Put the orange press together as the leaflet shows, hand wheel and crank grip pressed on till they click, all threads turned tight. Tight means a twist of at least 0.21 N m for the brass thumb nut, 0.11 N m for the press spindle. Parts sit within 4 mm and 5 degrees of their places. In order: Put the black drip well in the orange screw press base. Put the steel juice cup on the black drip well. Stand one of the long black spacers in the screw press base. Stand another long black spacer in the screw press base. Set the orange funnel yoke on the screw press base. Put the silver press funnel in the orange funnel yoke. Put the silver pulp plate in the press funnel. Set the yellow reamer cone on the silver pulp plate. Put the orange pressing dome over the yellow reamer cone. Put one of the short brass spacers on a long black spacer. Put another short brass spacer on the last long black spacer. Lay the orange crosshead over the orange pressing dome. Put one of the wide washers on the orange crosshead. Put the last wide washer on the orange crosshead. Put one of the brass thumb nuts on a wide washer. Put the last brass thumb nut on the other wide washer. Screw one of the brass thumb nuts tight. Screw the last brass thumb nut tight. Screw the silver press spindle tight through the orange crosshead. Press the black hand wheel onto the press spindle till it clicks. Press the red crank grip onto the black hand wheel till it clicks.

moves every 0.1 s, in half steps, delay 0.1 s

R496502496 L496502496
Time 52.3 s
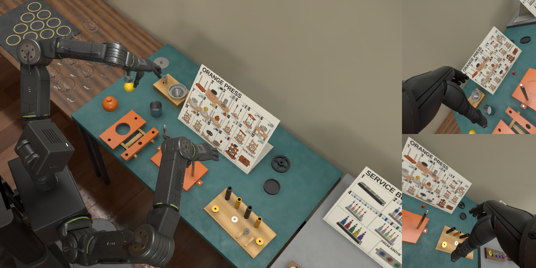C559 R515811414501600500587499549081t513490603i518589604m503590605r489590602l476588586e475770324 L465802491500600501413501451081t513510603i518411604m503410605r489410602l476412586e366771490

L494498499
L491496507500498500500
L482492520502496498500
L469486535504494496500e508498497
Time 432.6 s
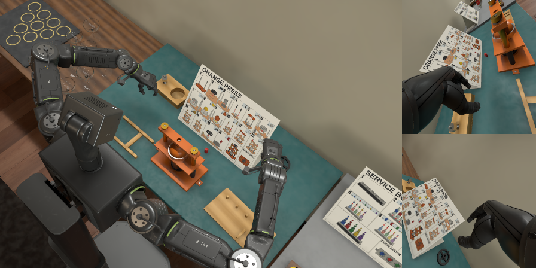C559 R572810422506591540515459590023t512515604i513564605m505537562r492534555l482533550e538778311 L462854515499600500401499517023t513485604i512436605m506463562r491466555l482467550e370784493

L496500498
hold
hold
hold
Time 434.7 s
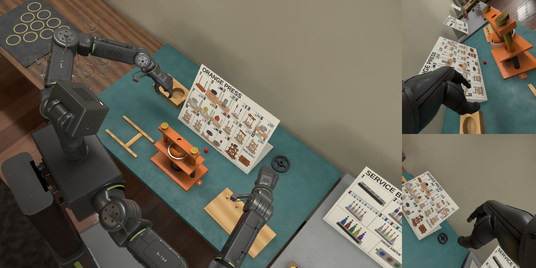C559 R566809396515591540533458584023t512515604i513564605m505537562r492534555l482533550e505779295 L480854514500600500408500539023t513485604i512436605m506463562r491466555l482467550e386784514

hold
L497498494
hold
hold
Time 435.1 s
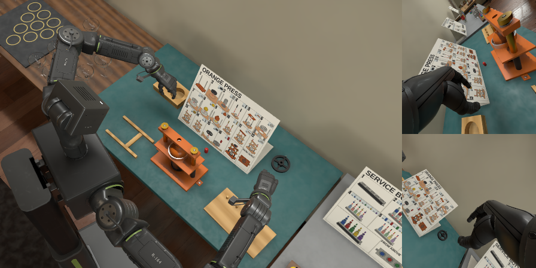C559 R567810393516591539535458584023t512515604i513564605m505537562r492534555l482533550e502779294 L482854513499600500409499541023t513485604i512436605m506463562r491466555l482467550e388784516

hold
hold
hold
hold
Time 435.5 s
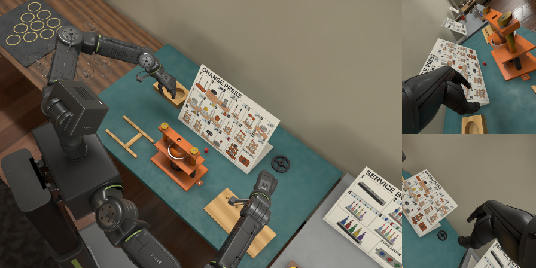C559 R566809394516591539535458584023t512515604i513564605m505537562r492534555l482533550e502779294 L482853513500600500409500541023t513485604i512436605m506463562r491466555l482467550e388784515

hold
hold
L491508517500492500500t500502500i500499500
L489516541500484500500t500505500i500495500
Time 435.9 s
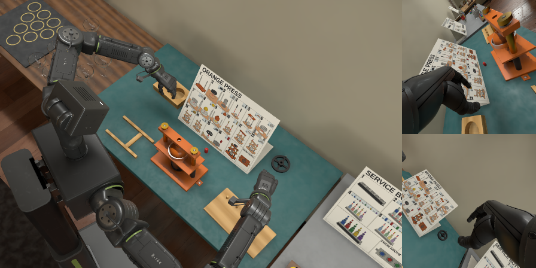C559 R566810393516591539535458584023t512515604i513564605m505537562r492534555l482533550e502779294 L482853513500600500409500541023t513485604i512436605m506463562r491466555l482467550e388784515

L485528578500472500500t500505500
L481536606500464500500
L477544626502456500500
L476548637502454500500
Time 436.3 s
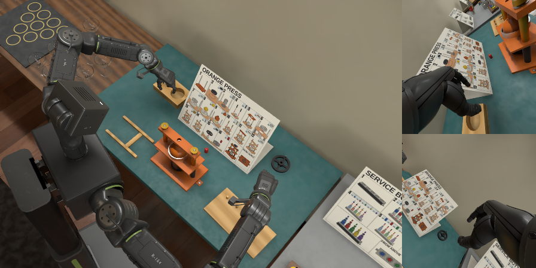C559 R566810393516591539535458584023t512515604i513564605m505537562r492534555l482533550e502779294 L481857524500600499404500528030t513489604i512432605m505463562r491466555l482467550e387786515

L476550641502450500500e566538498
L476550643502450500500e578540495
L476550639502450500500
L477550630504454500500
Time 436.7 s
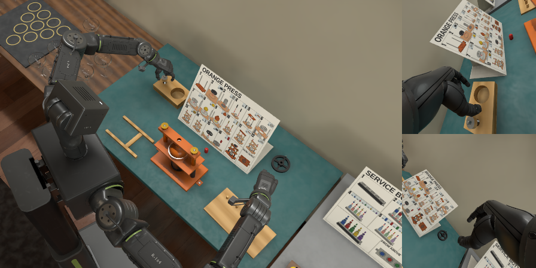C559 R566809394516591539535458584023t512515604i513564605m505537562r492534555l482533550e502779294 L478865546500600499400500503030t513490604i512431605m505463562r491466555l482467550e389790515

L480552598504464500500
L483552562504476500500
L488540527502486500500
hold
